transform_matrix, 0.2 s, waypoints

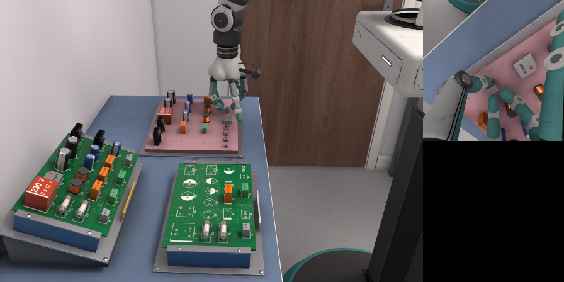R 468 -194 26, 0 0 -100, 100 0 0, 21, tips 0 -19 147, 111 -36 131, 11 15 146, -11 15 146, -113 -37 129. Base. Camera 455 846 516, 5 -86 -51, -100 -5 -1
matrix: -0.002 1.000 -0.001 0.468 1.000 0.002 0.003 -0.194 0.003 -0.001 -1.000 0.026; gripper: 0.021; thumb: 0.000 -0.019 0.147; index: 0.111 -0.036 0.131; middle: 0.011 0.015 0.146; ring: -0.011 0.015 0.146; little: -0.113 -0.037 0.129
base: 0.000 0.000 0.000

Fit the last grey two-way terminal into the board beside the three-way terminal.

matrix: -0.002 1.000 0.000 0.468 1.000 0.002 0.002 -0.195 0.002 0.000 -1.000 0.020; index: 0.114 -0.037 0.128; ring: -0.011 0.015 0.147; little: -0.113 -0.037 0.130
